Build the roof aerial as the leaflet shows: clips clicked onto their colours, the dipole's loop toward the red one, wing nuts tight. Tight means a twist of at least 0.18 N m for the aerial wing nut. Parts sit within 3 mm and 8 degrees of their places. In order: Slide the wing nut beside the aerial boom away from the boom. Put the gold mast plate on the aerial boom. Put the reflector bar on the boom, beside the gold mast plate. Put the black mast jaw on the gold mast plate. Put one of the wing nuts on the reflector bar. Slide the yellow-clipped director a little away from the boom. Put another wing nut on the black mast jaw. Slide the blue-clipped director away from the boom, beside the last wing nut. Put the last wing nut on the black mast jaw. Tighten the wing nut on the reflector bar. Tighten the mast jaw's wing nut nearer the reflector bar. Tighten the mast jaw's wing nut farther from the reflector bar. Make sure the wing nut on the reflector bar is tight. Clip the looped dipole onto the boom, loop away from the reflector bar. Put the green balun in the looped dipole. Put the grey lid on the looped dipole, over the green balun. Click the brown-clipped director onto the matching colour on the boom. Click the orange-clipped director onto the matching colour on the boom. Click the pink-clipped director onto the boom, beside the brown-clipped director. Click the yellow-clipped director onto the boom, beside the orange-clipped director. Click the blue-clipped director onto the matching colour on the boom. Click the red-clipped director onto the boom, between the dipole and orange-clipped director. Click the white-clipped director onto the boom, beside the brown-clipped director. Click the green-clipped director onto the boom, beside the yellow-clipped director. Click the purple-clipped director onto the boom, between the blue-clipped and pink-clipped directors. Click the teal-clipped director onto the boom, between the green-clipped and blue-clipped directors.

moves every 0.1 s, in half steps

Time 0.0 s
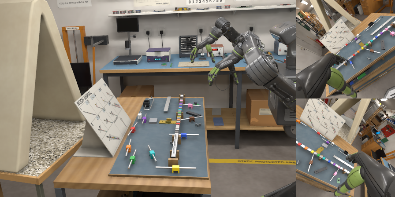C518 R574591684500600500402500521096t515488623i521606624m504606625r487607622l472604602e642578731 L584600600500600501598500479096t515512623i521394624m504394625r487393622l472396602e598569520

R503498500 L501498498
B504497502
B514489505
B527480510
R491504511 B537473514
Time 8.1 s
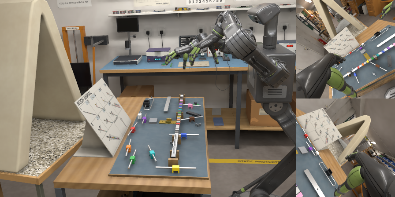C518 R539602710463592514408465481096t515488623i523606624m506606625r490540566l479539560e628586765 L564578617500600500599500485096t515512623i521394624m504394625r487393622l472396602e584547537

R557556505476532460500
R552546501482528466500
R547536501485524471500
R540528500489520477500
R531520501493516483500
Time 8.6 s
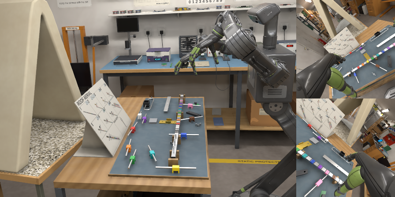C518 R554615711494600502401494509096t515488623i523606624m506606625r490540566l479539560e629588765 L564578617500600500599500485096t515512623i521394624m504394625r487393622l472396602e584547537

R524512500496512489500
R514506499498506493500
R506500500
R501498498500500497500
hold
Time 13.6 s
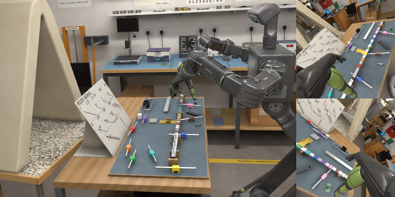C518 R557617710501600500401501515096t515488623i523606624m506606625r490540566l479539560e628589765 L535615596509599507574498433096t515512623i524395624m506394625r490460566l479461560e588589516

Re496502502 L473564439495512512500e538532475
L481558443494510510500e533522481
L485548450492508509500e531518482
L492540461493508508500
L495526472495506506500
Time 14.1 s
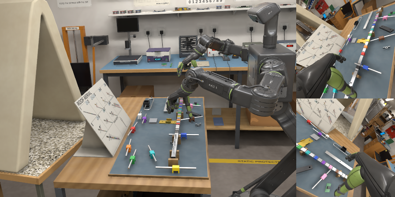C518 R557617710501600500401501515096t515488623i523606624m506606625r490540566l479539560e628589765 L530630582501600501568500427096t515512623i524395624m506394625r490460566l479461560e597595511

L499512483
L502502494
hold
L502498501
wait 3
L503496503
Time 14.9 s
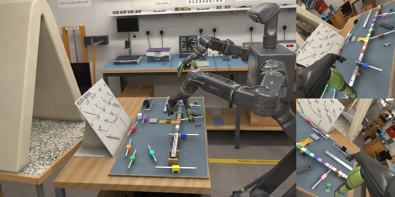C518 R557617710501600500401501515096t515488623i523606624m506606625r490540566l479539560e628589765 L530631581500600500568500427096t515512623i524395624m506394625r490460566l479461560e599595510

hold
hold
Lt500499500i500501500m500501500
L504504498505498507500t500488501i500513501m500512500
L507510498509494514500i500508501
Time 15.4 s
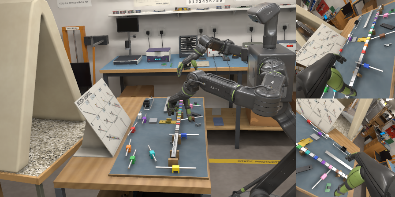C518 R557617711501600500401501515096t515488623i523606624m506606625r490540566l479539560e628589765 L530632581497600502569504428089t515505624i524403625m506401625r490460566l479461560e600595509

L510516495516490524500t500493501i500506500m500511500
L514520493521488534500t500496500i500503500
L514518493519488533500t500489501i500507501m500505500r500500499l500500499
L511516496516492527500t500498500i500502500m501500500r499500500l501500500
L507514498516492524500r500500501
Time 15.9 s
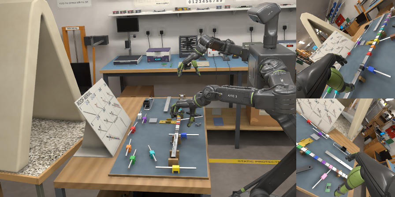C518 R557617710500600500401500515096t515488623i523606624m506606625r490540566l479539560e628589765 L531636580470594516570534438072t515496625i524409626m506409625r490460566l479461559e615592504

L507514498514492523500r500500501l500500501
L508512497511494521500
L507510498508496518500
L507508501507496517500
L506508500507496514500
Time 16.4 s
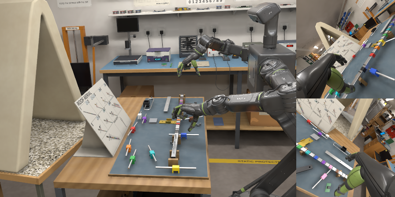C518 R557617710501600500401501515096t515488623i523606624m506606625r490540566l479539560e628589765 L532639580454586522566550444076t515499625i524407625m507407625r490460566l478461560e620589502

L505508497507496514500
L504508498507496514500
L506508500507498514500
L504506501507498514500
L504508498507496517500
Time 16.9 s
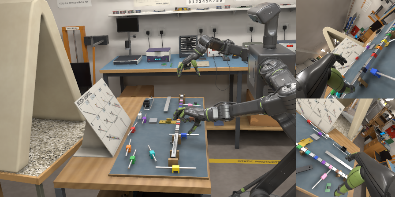C518 R557617710501600500401501515096t515488623i523606624m506606625r490540566l479539560e628589765 L533642579443578526561561449076t515499625i524407625m507407625r490460566l478461560e621590502

L506514500509494524500
L506518500510494531500
L507520501512496532500
L504524501511496533500
L502534501511494536500
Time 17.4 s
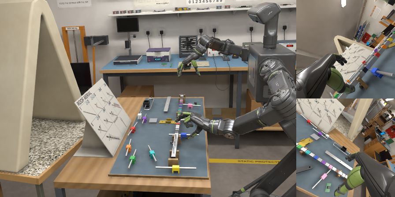C518 R557617710500600500401500515096t515488623i523606624m506606625r490540566l479539560e628589765 L533648579422555529542581460077t515499625i524407625m507407625r490460566l478461560e616596503

L496536505509496529500
L488526508505498515500
L485514508
L492504503
hold
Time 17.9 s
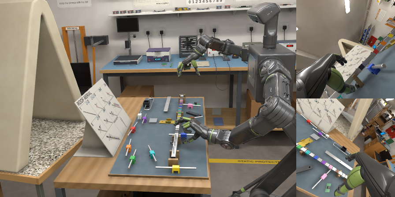C518 R557617710501600500401501515096t515488623i523606624m506606625r490540566l479539560e628589765 L530653581416545530534587464077t515499625i524407625m507407625r490460566l478461560e610605507

hold
hold
L496504502500504500500
L488510505500506500500
L483512507500504500500
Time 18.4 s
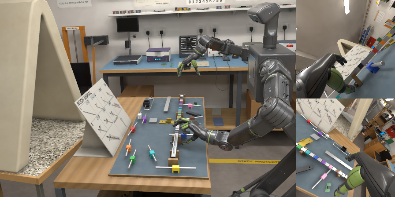C518 R557617710500600500401501515096t515488623i523606624m506606625r490540566l479539560e628589765 L528654581417546532533587463077t515499625i524407625m507407625r490460566l478461560e609605507

L485508505500502500500
L492502503
hold
hold
hold
L492498506500498500500
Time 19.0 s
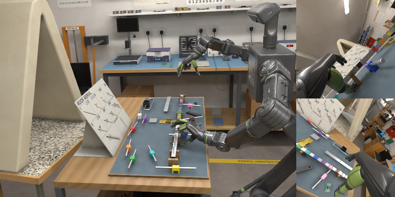C518 R557617710501600500401501515096t515488623i523606624m506606625r490540566l479539560e628589765 L526655582417546532533587463077t515499625i524407625m507407625r490460566l478461560e607607508

L481500510
L478498510500496500500
L479498508
L489498506
hold
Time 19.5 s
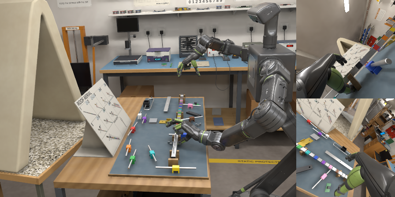C518 R557617710501600500401501515096t515488623i523606624m506606625r490540566l479539560e628589765 L521655584416546530534587463077t515499624i524407625m507407625r490460566l478461560e604609510

hold
L515490495
L529480488
L540462485
L542448486
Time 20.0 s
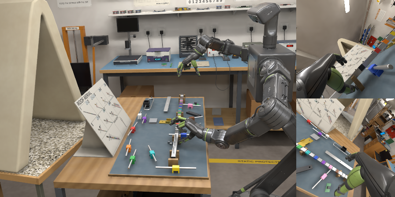C518 R557617710501600500401501515096t515488623i523606624m506606625r490540566l479539560e628589765 L525653583416546530534587463077t515499624i524407625m507407625r490460566l478461560e608605507

L526450491
L510462498
L502480501
hold
L500498500
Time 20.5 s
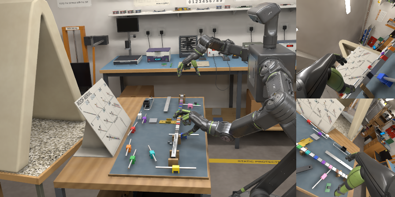C518 R557617710501600500401501515096t515488623i523606624m506606625r490540566l479539560e628589765 L530643581416546530534587463077t515499624i524407625m507407625r490460566l478461560e613600505

hold
hold
Lt500501500i499498500m499506499
Lt500505500i496494500m498526491
Lt500510499i493490499m498541473
Lt500511499i493490499m500538458
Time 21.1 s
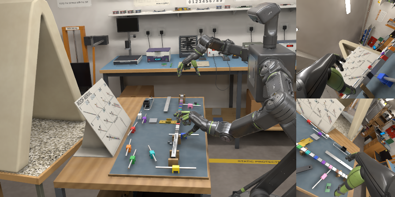C518 R557617710501600500401501515096t515488623i523606624m506606625r490540566l479539560e628589765 L529643581416546530534587463071t515506624i519399625m503443607r490460566l478461560e613600505

Lt500508499m503522461
Li498497499m502508477
Lm500502490
hold
hold
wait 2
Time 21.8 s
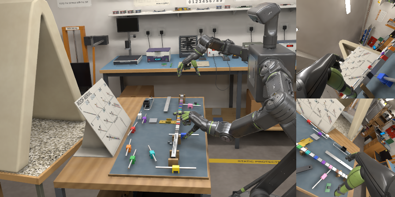C518 R557617710501600500401501515096t515488623i523606624m506606625r490540566l479539560e628589765 L529643581416546530534587463072t515512623i515394624m506456574r490460566l478461560e613600505

hold
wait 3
L499496502498492496500t500488501i500515502
L495496503497482492500t500484501i500518502
L491494508495470485500t500486501i500516501
L488494511493458478500t500488500i500512500
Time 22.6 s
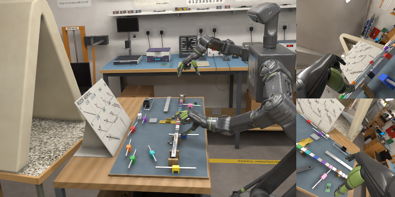C518 R557617710501600500401501515096t515488623i523606624m506606625r490540566l479539560e628589765 L528643581416552518544583467049t515498624i515411625m506456574r490460566l478461560e611601505

L484494512494450471500t500486500i500512500e443524525
L482498511495446466500t500487500i500512500e423534542
L482498511498444463500t500489500i500512500e411538555
L481500510500442463500t500491500i500512500
L479498508502442464500t500491500i500512500
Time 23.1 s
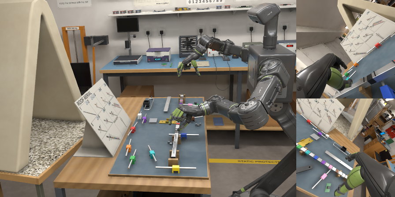C518 R557617711501600500401501515096t515488623i523606624m506606625r490540566l479539560e628589765 L523644583441578477580560501020t515479625i515431626m506456574r490460566l478461560e591610517

L479500508506442466500t500491500i499506500
L479498506511442467500t500496500i500502500
L479500506514442469500t501495499i501508498m500500499r500500499l501500499e434504578
L482502505515450474500t500496500i500502500m500500501e437454559
L486500501514456478500t500494499i500506499m500501500e445420545
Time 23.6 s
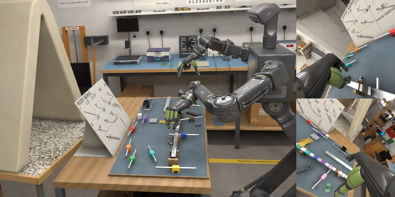C518 R557617711501600500401501515096t515488623i523606624m506606625r490540566l479539560e628589765 L519646585481593468582533547007t515470624i516440625m506456574r490460566l479461559e572610537

L487500497514456481500t501487496i502511496m500500497r500500497l500500498e460428534
L487504497521452479500t500497499i500503499m500500499r500499500l500500501e468448539
L487510497525448477500t499503501i499494501m500500501r500500501l500500501e478466531
L490512496526450480500m500500502e483484528
L493516496522458484500e490486518
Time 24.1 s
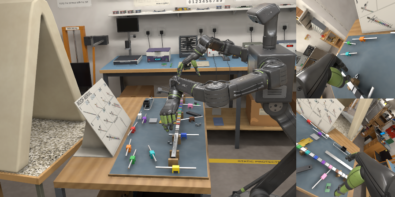C518 R557617711501600500401501515096t515488623i523606624m506606625r490540566l479539560e628589765 L517649585511598486555505583005t515468624i516439625m506456574r490460566l479461560e564598545

L497520497512476492500e494486510
L501522498505490497500e496492507
L503514497e500498500
Le499496502
hold
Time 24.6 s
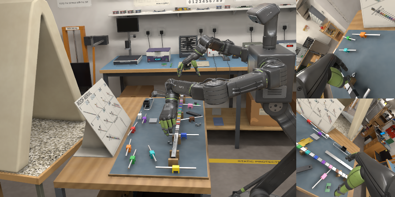C518 R557617711501600500401501515096t515488623i523606624m506606625r490540566l479539560e628589765 L516653585515599492549500587006t514469624i515438625m506456574r490460566l479461560e563595547

hold
hold
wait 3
L498500499502496501500
L496500499502492501500e496494507
L496498499502494501500e495490509
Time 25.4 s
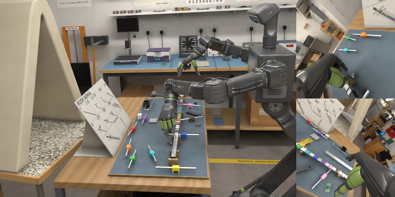C518 R557617711501600500401501515096t515488623i523606624m506606625r490540566l479539560e628589765 L516653585514599492546500589006t514469624i515438625m506456574r490460566l479461560e563595547

hold
hold
hold
L503512500e496500507
L503526500500498500500e496494507
Re500498500 L503534500
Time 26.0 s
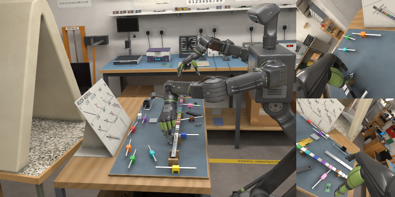C518 R557617711500600500401500515096t515488623i523606624m506606625r490540566l479539560e628590765 L515656585514599493545500589006t514469624i515438625m506456574r490460566l479461560e562593548

L503538500
L501534498501500498500
L503528497
L501512498
hold
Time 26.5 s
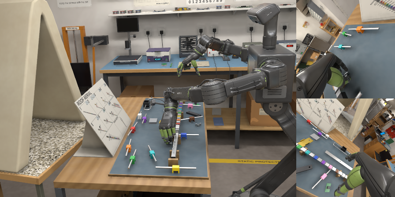C518 R557617711501600500401501515096t515488623i523606624m506606625r490540566l479539560e628589765 L515664585515599493545499590006t514469624i515438625m506456574r490460566l479461560e562597549

L503498500
hold
Lt500495500i500503500
hold
hold
Lt500496500i500503500
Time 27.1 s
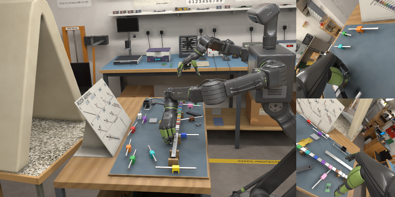C518 R557617711501600500401501515096t515488623i523606624m506606625r490540566l479539560e629589765 L516664585515599493545499589000t515464624i516441625m506456574r490460566l479461560e562597549

Lt500496500i500503500
Lt500496500i500503500
Lt500496500i500504500
Lt500496500
Lt500498499i500502499
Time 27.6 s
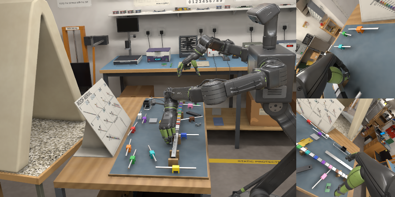C518 R557617711501600500401501515096t515488623i523606624m506606625r490540566l479539560e629589765 L515664585515599493545499589000t515460625i516444626m506456574r490460566l479461560e562597549

Lt501494497i501506497m500500497r500499498l500500498
Lr500500497
Lt501493498i501507498m500500497r500500497l501500497
Lm500500497r500500497
Lm500500497r500500497l501499498
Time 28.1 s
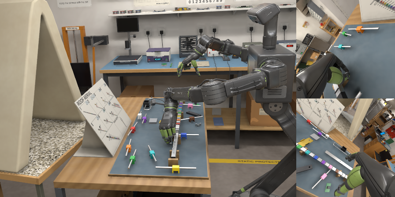C518 R557617711501600500401501515096t515488623i523606624m506606625r490540566l479539560e628589765 L515664585515599493545499589000t515460624i516445625m506456570r490460563l479461557e562597549

Lt501493498i501506498m500500497r500500497l500500498
L500498500
L492498503m500500497r500499497l500500498
L482498508499498502500
L476498516499494502500
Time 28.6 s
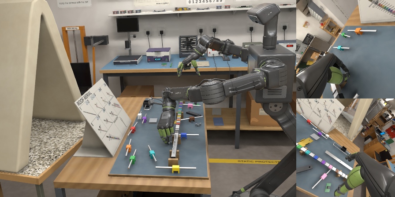C518 R557617711500600500401500515096t515488623i523606624m506606625r490540566l479539560e628589765 L513664587515599493543500590000t515460624i516445625m507456566r490459558l479460554e561597552

L473498522500490500500m500499498r499499499l500499499
L475498526500484500500
L478498526502482501500
L482498521500484503500
L487498515499488502500
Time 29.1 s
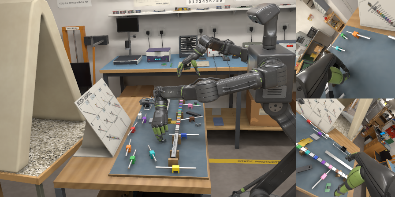C518 R557617711501600500401501515096t515488623i523606624m506606625r490540566l479539560e628589765 L506664593515599495530500595000t515460624i516445625m507455564r490458558l478459553e558599563

L495498509500492500500
hold
hold
Lt501495498i501505498
L501496498t500498500i500502500
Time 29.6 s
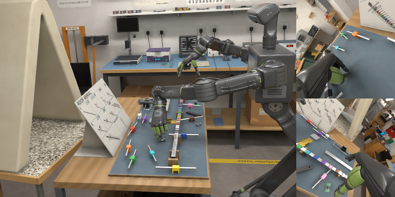C518 R557617711500600500401501515096t515488623i523606624m506606625r490540566l479539560e629589765 L506664594516599496528500596000t515460624i516445625m507455564r490458558l478459553e557599566

Lt500501500i500499500
Lt500503500i500497500
Lt500505500i499495500
L501496498t500508500i499493500m500500502r500500502l500500502
L501484498t500506500i499496500m500503505l500500503
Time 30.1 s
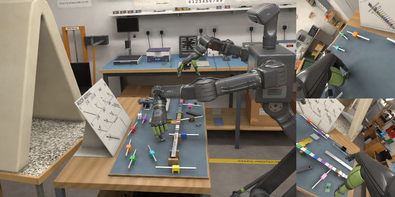C518 R557617711501600500401501515096t515488623i523606624m506606625r490540566l479539560e629589765 L506663594516599496528500596005t515467624i515439625m507455565r490459559l478459554e557599566

L503470497m500501504r500501506l500501503
L503464497l500500503
L503468497m500500502r500501505e498474499
L501480498m500500502r500500502l501500502e499480502
Lm500500502r500500502e499490504
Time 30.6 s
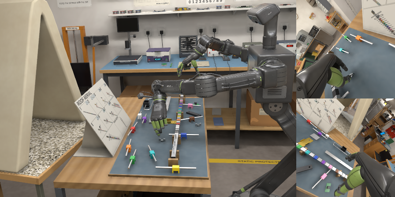C518 R557617711501600500401501515096t515488623i523606624m506606625r490540566l479539560e629589765 L506656594515599496528500596006t515469624i515438625m507457570r490460565l478460558e557594565

Lm500500502
Lm500500502l500501501
Lm500500502
Lm499500502
Lt500501501i500498501m499500503
Lt500510502i500487502m499500512
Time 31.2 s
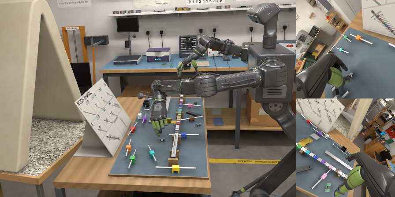C518 R557617711501600500401501515096t515488623i523606624m506606625r490540566l479539560e629589765 L506656594516599496528500596008t515470625i515436626m506457574r490460566l478461559e557594565

Lt500525502i503472502m499486535
Lt500536499i506468500m499463547
Lt500533496i505472497m499442537l501500501
Li506482496m501455516
Lm501472502
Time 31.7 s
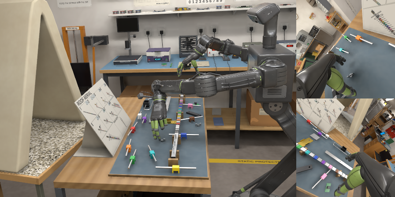C518 R557617711501600500401501515096t515488623i523606624m506606625r490540566l479539560e629589765 L506656594516599496528500596096t515510623i522396625m505402625r490460566l479461560e557594565

Lm501488500
Lm501494500
hold
hold
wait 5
R490508505t500506501i500490501m500493500 L507498514502500501500t500487502i500510502m500507500
